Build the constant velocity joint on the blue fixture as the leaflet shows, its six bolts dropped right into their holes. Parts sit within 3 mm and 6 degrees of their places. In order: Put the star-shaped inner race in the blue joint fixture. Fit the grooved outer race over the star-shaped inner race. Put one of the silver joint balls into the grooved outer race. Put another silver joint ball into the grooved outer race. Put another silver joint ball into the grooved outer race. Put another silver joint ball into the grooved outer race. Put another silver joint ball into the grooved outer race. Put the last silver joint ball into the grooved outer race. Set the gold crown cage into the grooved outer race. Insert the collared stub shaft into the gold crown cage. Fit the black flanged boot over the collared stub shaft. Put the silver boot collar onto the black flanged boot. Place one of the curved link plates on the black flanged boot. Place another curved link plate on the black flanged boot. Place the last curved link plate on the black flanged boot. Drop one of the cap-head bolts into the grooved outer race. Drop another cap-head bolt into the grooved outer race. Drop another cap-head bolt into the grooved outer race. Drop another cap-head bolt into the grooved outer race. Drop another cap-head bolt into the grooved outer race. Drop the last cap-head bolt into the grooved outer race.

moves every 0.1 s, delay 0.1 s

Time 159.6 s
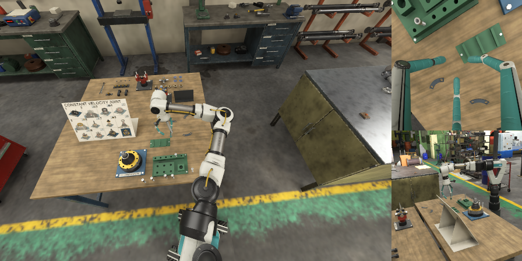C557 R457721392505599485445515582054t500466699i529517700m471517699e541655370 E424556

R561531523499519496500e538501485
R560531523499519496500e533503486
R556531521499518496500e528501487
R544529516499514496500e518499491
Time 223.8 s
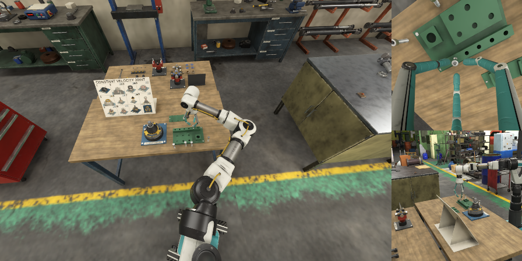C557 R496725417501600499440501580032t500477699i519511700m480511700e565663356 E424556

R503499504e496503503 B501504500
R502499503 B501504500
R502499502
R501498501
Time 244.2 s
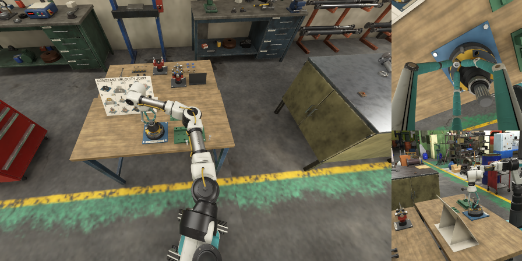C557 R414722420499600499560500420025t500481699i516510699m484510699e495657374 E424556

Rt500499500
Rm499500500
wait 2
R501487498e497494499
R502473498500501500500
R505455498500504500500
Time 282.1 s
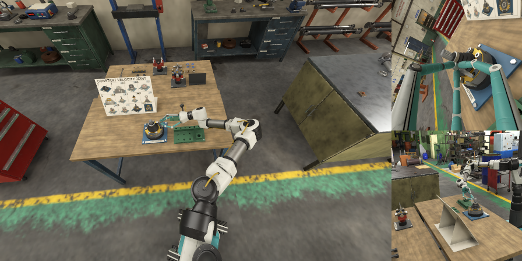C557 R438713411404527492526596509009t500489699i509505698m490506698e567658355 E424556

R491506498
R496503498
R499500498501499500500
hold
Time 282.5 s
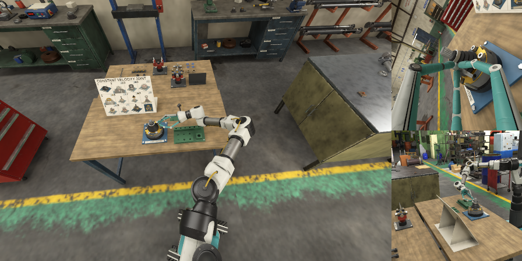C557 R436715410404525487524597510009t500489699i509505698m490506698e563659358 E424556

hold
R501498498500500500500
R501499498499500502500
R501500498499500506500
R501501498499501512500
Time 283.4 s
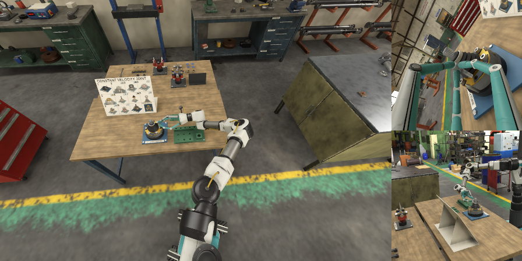C557 R435715410401507487506599508009t500489699i509505698m490506698e562667358 E424556

hold
hold
Ri488493496
hold
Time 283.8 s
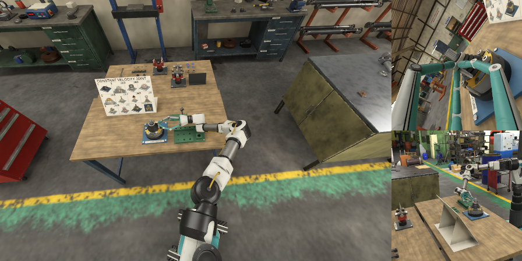C557 R436715410401500487499600508009t500489699i509504698m490506698e561668359 E424556

hold
Re494494504
Re490487508
Re487481511
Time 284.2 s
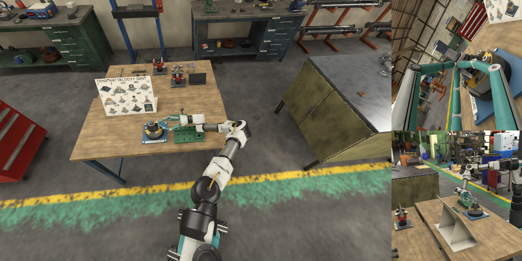C557 R435715410401500487499600508009t500489699i509504698m490506698e560667359 E424556

Ri488494495e485479510
hold
hold
hold
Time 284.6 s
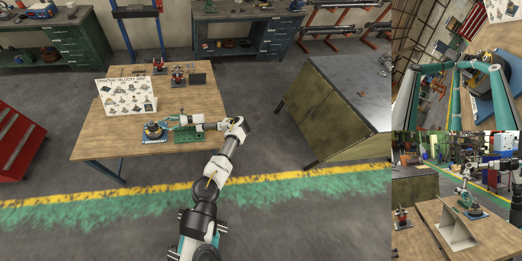C557 R435715410401500487499600508009t500489699i509505698m490506698e557662362 E424556

hold
hold
hold
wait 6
Ri488495495m514489493
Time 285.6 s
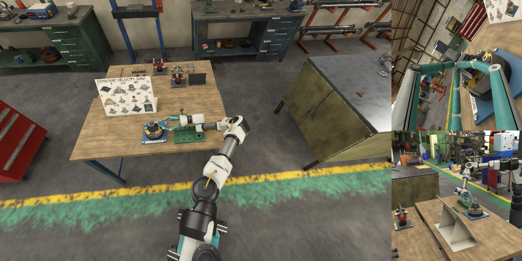C557 R435715410401500487499600508009t500489699i509505698m490506698e557662362 E424556

hold
hold
hold
hold
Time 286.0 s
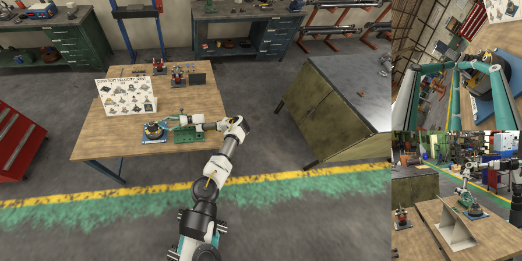C557 R435715410401500487499600508009t500489699i508505698m489505698e557662362 E424556

Ri490494496m516490493
hold
hold
hold
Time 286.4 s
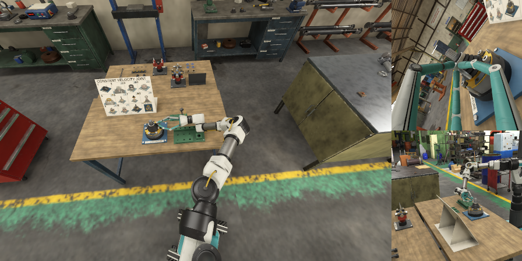C557 R435715410401500487499600508009t500489699i508505698m489505698e557662362 E424556

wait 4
Rt499512495m516491493
hold
hold
hold
Rt499511496i490493496m517491493
hold
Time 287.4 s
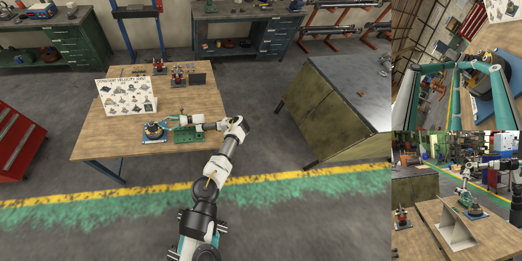C557 R435715410401500487499600508009t500490698i508506698m489506698e557662362 E424556

hold
hold
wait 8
Rt499510496i490494496m518491492
hold
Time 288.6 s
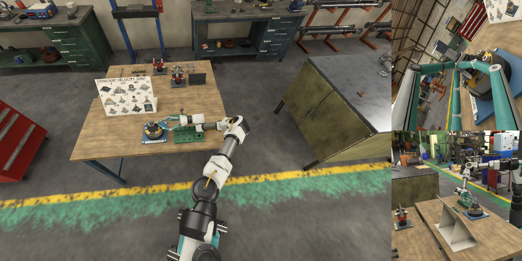C557 R435715410401500487499600508009t500490698i509505698m489506698e557662362 E424556

hold
hold
hold
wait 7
Re454451522
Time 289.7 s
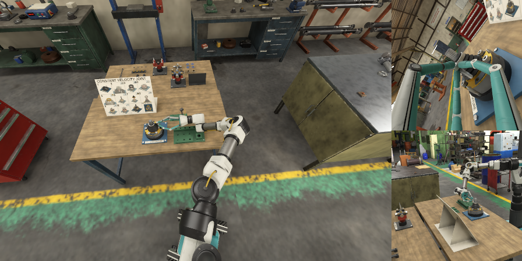C557 R435715410401500487499600508009t500490698i509505698m490506698e557662362 E424556

Re441439526
Rt499510497i489495496m518489492e393418536
Re374426535
R493506495
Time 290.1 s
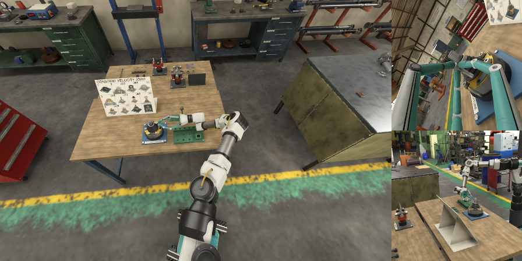C557 R437714411401501487500600509009t500490698i509505698m490507698e551650365 E424556

hold
hold
hold
R478522482497500498500
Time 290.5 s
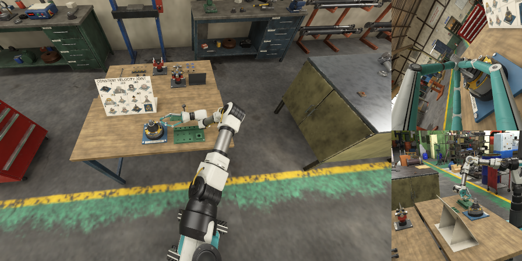C557 R439709413401501487500599511009t500490698i509505698m490507698e540638368 E424556

R475523479497501496500
R475524478498501493500
R477524479498501492500t499510497i488496496
R485521485499501493500
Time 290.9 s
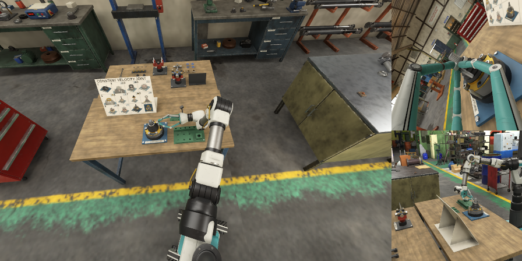C557 R434714409401505488503600509009t500489698i509505698m490506698e524632370 E424556

R494515493
R499509497
Rt499513495i488496496
Rt499518493i490493496m518493493
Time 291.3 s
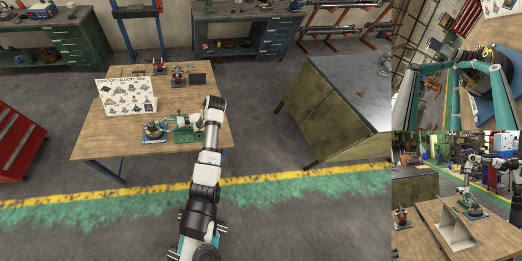C557 R431718408401508488507599508008t500486700i506505697m491502697e523633371 E424556

Rt499521491i488492495m520494492
Rt499521491i487492494
Rt499521491i488491494
Rt499521492
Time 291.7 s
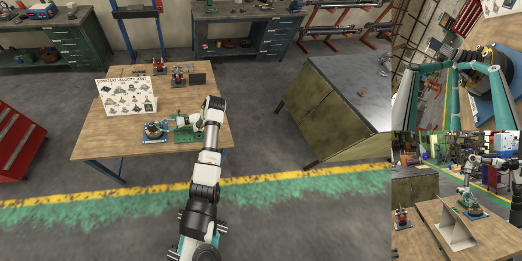C556 R430719408401508488507599508008t500485699i506504697m491501697e523633372 E424556

Rt499521492i489490495e512511501
Rt499522492m520495493e519513500
Rt499522492i489490495e521515500
Rt499522492i489489495m519495493e520516500
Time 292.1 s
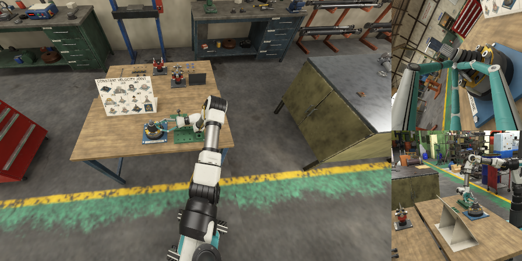C556 R430719408401508488508599508008t500485699i506504697m491501697e527634371 E424556

Rt498522492e518516500
Rt498522492i490488495e519516499
Rt498522492m519496494e518516499
Rt498522492i491487495e516516499
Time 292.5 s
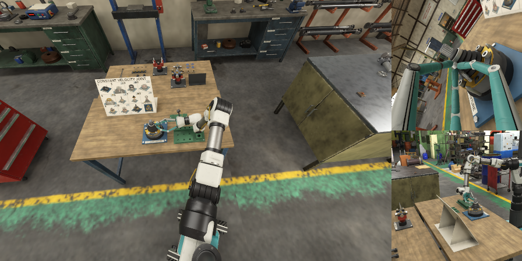C556 R430719408401508488507599508008t500485699i506504697m491501697e533637371 E424556

Rt498522491m519496493e515516499
Rt498522491i491486494e514516499
Rt498522491e513515499
Rt498523491i492485494e512515499
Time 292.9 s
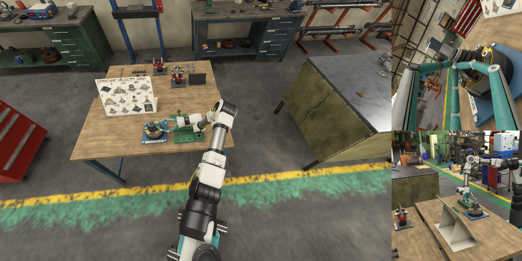C556 R431719408401508488507599508008t500485699i506504697m491501697e538640370 E424556

Rt498523492i492485495m518497494e511515499
Rt498523492e510515499
Rt498523491i493484495e511515498
Rt498523491e510514498
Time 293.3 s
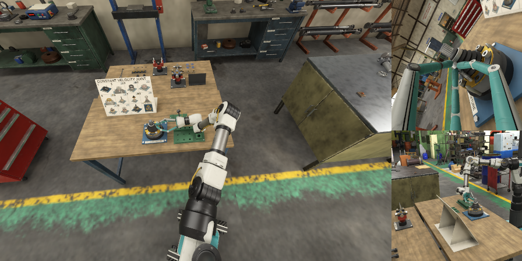C556 R430719408401508488507599508008t500485699i506503697m491501697e542643369 E424556

Rt498523491i493483494e510515498
Rt498523491e509514498
Rt498523491i494483494e509515498
Rt498523491e509517498
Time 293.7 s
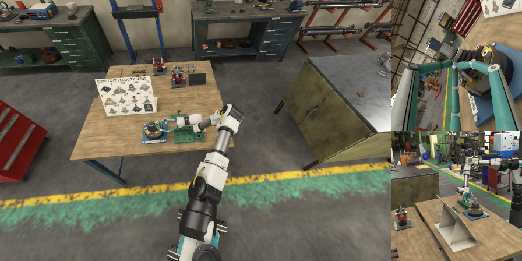C556 R430719408401508488507599508008t500485699i506503697m491501697e546646368 E424556

Rt498524491e508515498
Rt498524491e508517498
R502503500501501500500t498524491
R504502501504503503500t498524491m517498495
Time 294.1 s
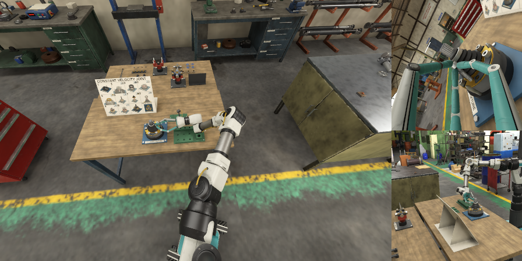C556 R430719408401508488507599508008t500485699i507503697m491501697e550650366 E424556

R507502502507505506500t498524491e505510498
R510500504509508509500t498524491e508516497
R511499505511509510500t499524490i493483494e517525492
R511497505510509510500t499523491i491482494m515495495e523534488
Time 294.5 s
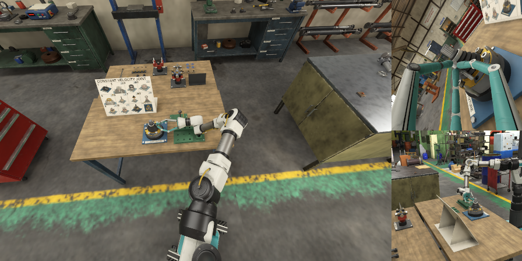C556 R433719409400502494501599515008t500486699i509503698m494504697e554654364 E424556

R508497502508507508500t499516494i488489494m503491498e526542485
R504499499t499512496i484495494m494489500e517535487
R501500498502502503500i482497494m492487500
Rt500514495
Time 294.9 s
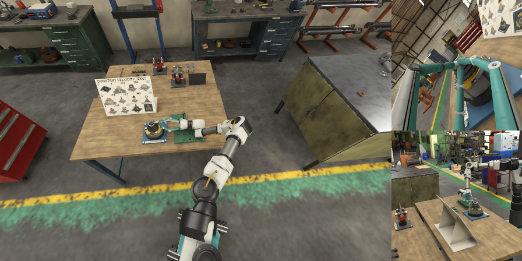C557 R435717411400494502495597523009t500490697i514502699m499508697e561665359 E424556

Rt500513496i488493495m500488498
Rt500507499i489496496m511495496
R501499498t500493504i503504503m497503503
Rt500495502i501502501m499501501
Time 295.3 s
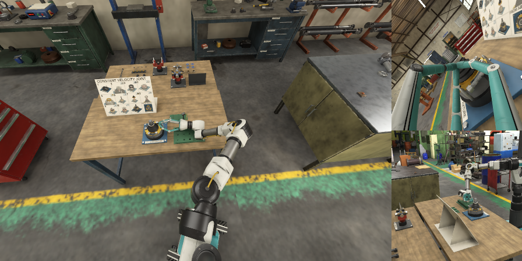C557 R435718411400493502494597523000t500495697i506502697m495503697e561666359 E424556

Rt500504499i490496497m509494497
Rt500498501i501501501m499500501
Rt500501500i497499499m503499499
R500498499t500498501i503502501m497502501
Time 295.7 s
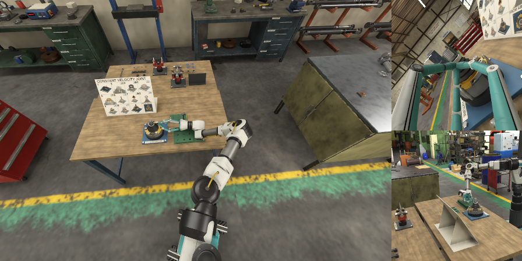C557 R435718410400493502494597523002t500491699i506503699m495503699e561666359 E424556

Ri502502501
Rt500499501
hold
hold
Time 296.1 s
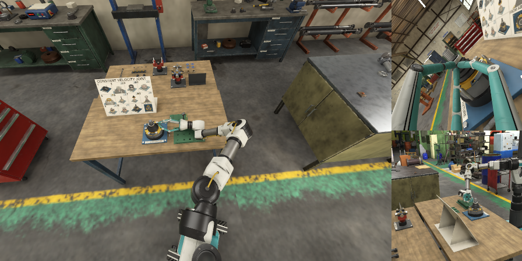C557 R435718411400493502494597523006t500490700i508505699m492504699e561666359 E424556

hold
hold
hold
R502492499497497493500
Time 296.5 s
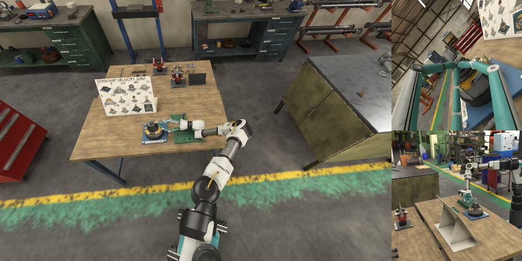C557 R435718411400493502494597523006t500490700i508505699m492504699e561666359 E424556

R504485500494493485500
R507477502490489476500
R508473502488490471500t500498500i503501500m497502500
R508477500488504473500t500492500i507504500m492505500
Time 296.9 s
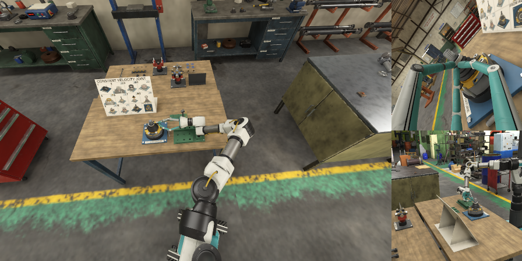C557 R436714411401510494509598516006t500490700i508505699m492504699e563655358 E424556

R509482498490522478500t500488500i511506500m489507500
R511487495492535482500m492505500
R511490494493540484500
R510497495491540484500
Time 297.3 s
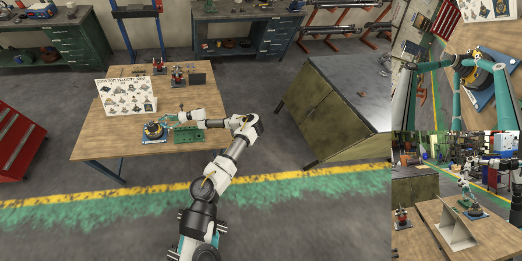C557 R439711412407534513534594499031t500478700i519511699m481511699e574649348 E424556

R508502497489538484500
R506506499487536485500
R503507501485534486500
R500507502483532487500e474502525
